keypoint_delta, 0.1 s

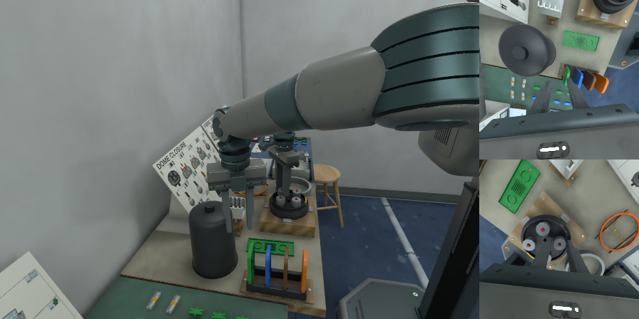R 137 497 804, 0 100 0, -37 0 93, 38. L -18 407 505, 0 100 0, 99 0 14, 40. Base. Camera 601, -2 41 91, 100 4 0

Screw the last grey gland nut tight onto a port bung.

R499500500527499521474500480 L500500500 B500500500
